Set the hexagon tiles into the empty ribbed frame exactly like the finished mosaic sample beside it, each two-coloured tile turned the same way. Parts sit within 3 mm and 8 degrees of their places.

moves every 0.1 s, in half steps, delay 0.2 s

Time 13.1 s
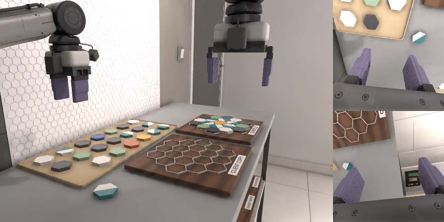C514 R538515371500600500589500454094e582471305 L443528393500600500587500450057e397494328

R508496386 L514502441500504500500
R506498386 L515500439
R506498388 L514500441498504500500
R504496412 L511500453
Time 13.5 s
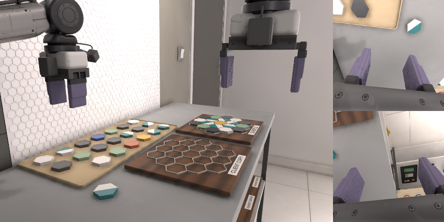C514 R539514347500600500589500454094e589466285 L446528381500600501586500448057e395492318

R505496438 L506502469500502500500
R502500470 L502500486
L501500496
hold
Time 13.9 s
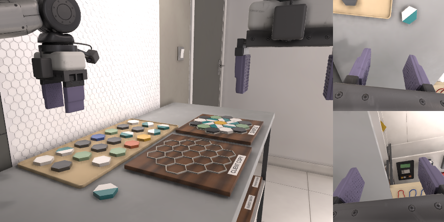C514 R540513330500600500589500454094e593458270 L448528372500600500585500447057e394490311

hold
hold
B502500503
B505500508
B510500515
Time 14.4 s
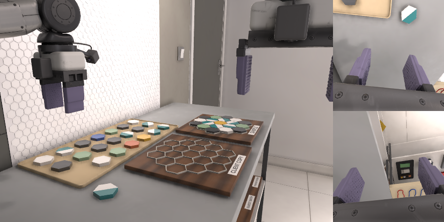C514 R540514330500600500589500454094e594458269 L448528372500600500585500447057e394489311

B514500522
B519500528
B523499534
B527498539
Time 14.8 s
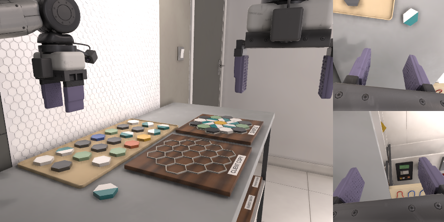C514 R541514336500600500591500458094e597458277 L447528374500600500587500450057e396489311

B532497545
B537496551
B542494556
B546491560
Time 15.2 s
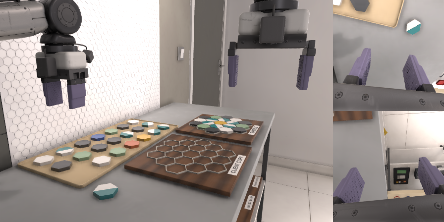C514 R542514354500600500595500468094e604458301 L445528381500600500592500460057e401489313

B550488564
B554485568
B557481572
B560476575
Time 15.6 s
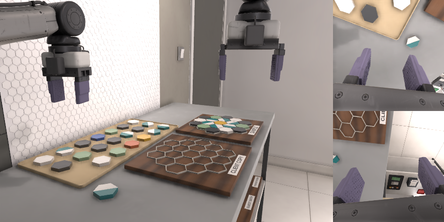C514 R544514383500600500599500485094e614458342 L443528393500600500597500476057e411489319

L502500500 B562472578
B563467580
B563462582
B563457583
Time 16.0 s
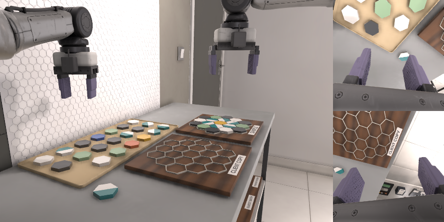C514 R544514419500600500600500506094e621458394 L444528408500600500600500498057e429489328

B562453583
B558449583
B555446583
B551444582
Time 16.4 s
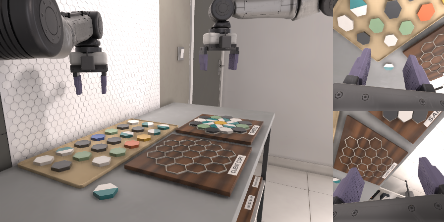C514 R543514459500600500595500530094e623458452 L448528424500600500598500521057e452489342

B546442581
B541441579
B536442577
B531443574
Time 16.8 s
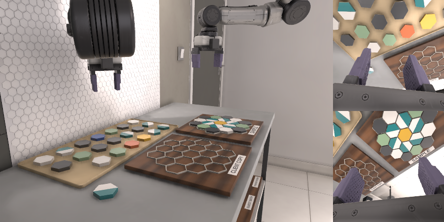C514 R538514498500600500584500554094e617458519 L456528439500600500588500547057e485489364

B526445571
B521447567
B517450563
B514454559
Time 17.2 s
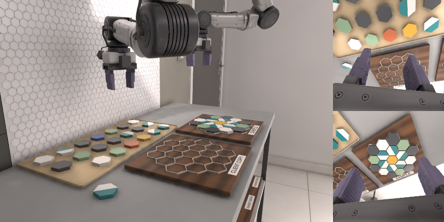C514 R534514521500600500572500569094e609458551 L464528447500600500578500562057e504489376

B510459554
B507463549
B505468544
B504472538
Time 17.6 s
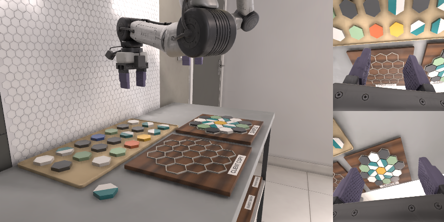C514 R529513538500600500559500581094e598458581 L473528454500600500566500575057e525489391

B502477532
B501482525
B501487519
B500491513
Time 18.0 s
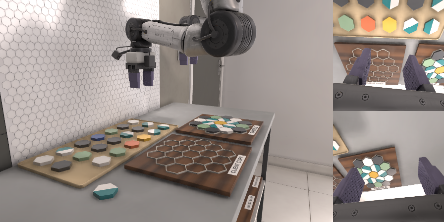C514 R525513547500600500550500587094e589458597 L480528457500600500557500582057e538489400

B500495507
R502500498
hold
hold
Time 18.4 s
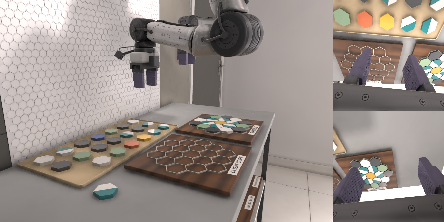C514 R524514550500600500546500589094e586458603 L482528458500600500554500584057e543489403

hold
hold
L492512511
L483528522500498500500
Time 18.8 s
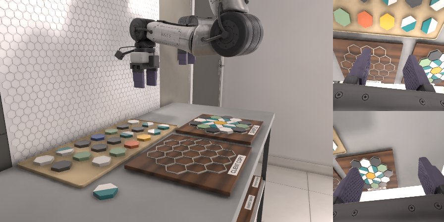C514 R524513550500600500546500589094e586458603 L482528458500600500554500584057e543489403

L471546536500496500500
L463560547500494500500
L456570556500494500500
L451574560500492500500
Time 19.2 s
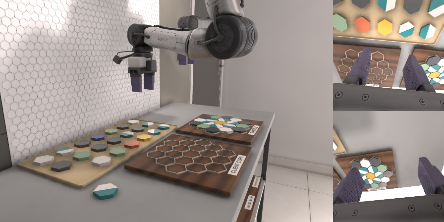C514 R524513550500600500546500589094e586458603 L479533462500600500552500585057e540491408

L449576561500492500500
L451576562500492500500
L451576562502494500500
L451574560502494500500
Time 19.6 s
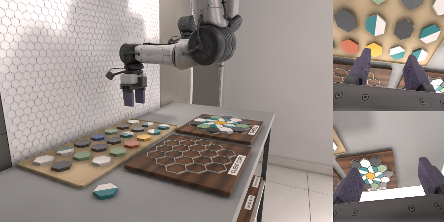C514 R524513550500600500546500589094e586458603 L469549474500600500548500588057e530495420

L456566552500494502500
L464554543500494502500
L476538529
L485524518
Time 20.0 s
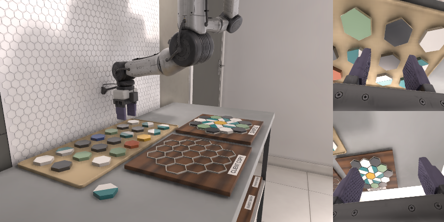C514 R524513550500600500546500589094e586458603 L459564486500600500544500590057e517496433

L495512509500498500500
hold
hold
hold
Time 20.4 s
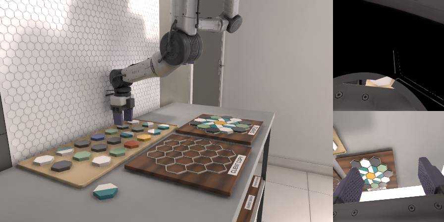C514 R524513550500600500546500589094e586458603 L455570491500600500542500591057e511496439

hold
L496510499500502500500
L494520499
L494520499
L498512500
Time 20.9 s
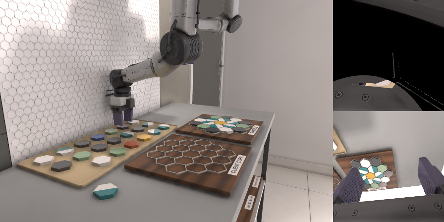C514 R524513550500600500546500589094e586458603 L455571491500600500542500591057e511496439

L500506500
hold
hold
L500498502502500500460
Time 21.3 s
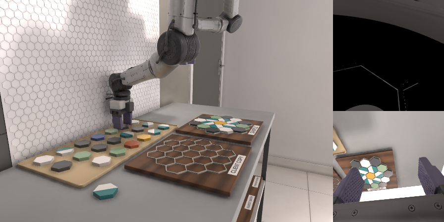C514 R524513550500600500546500589094e586458603 L454574491500600500542500591057e509496440

L500498502500500500460
L500500500500500500460
L500500500500500500460
L500500498500500500460
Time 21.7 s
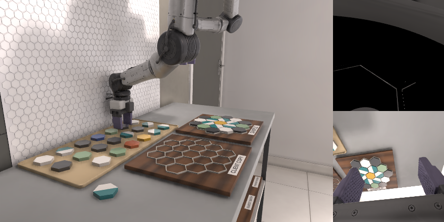C514 R524513550500600500546500589094e586458603 L454574491500600500542500591054e509496440

L500500500500500500490
L500498500500500500490
L502488498500500500490
L505474495
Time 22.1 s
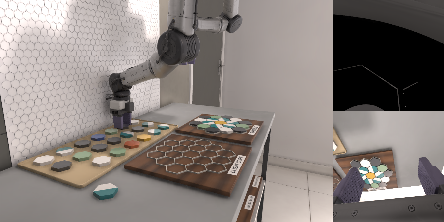C514 R524513550500600500546500589094e586458603 L454574491500600500542500591046e509496440

L519466480
L534464462
L554468443500502500500
L567474429
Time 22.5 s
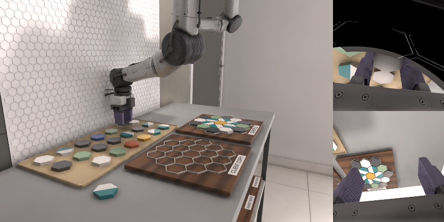C514 R524513550500600500546500589094e586458603 L457568488500600500542500591046e513496437

L573486423500502500500
L574496422
L574500422500502498500
L574502422
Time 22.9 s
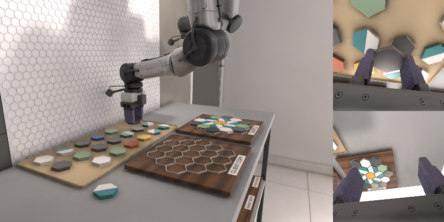C514 R524513550500600500546500589094e586458603 L470564474499600500543500590046e528496424

L574502422500502500500
L573502423
L571500423498502500500
L571502425
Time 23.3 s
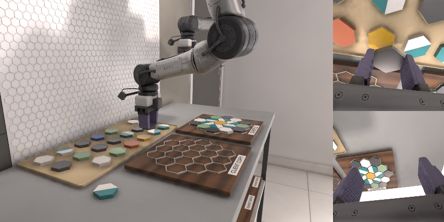C514 R524513550500600500546500589094e586458603 L486564458500600501545500590046e542491409

L562508432500502500500
L552514443
L536516461500502500500
L524514475
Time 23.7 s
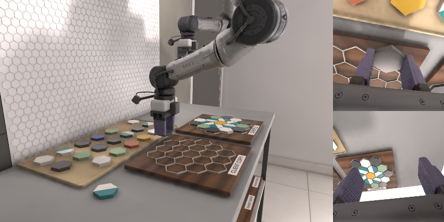C514 R524513550500600500546500589094e586458603 L500565443500600500546500589046e553482396

L512508490
hold
hold
hold
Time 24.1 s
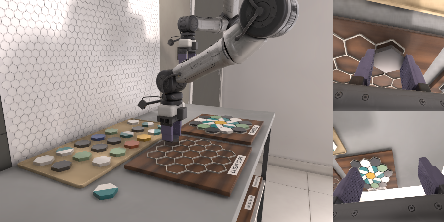C514 R524513550500600500546500589094e586458603 L504567438500600500546500589046e557479391

hold
L500510500
L502518500
L502518500
L500512500
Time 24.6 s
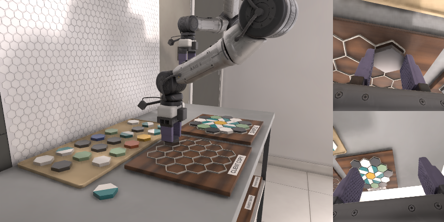C514 R524513550500600500546500589094e586458603 L504569438500600500546500589046e556479392

L500508500
L500504500500498500510
hold
L500500500500500500500
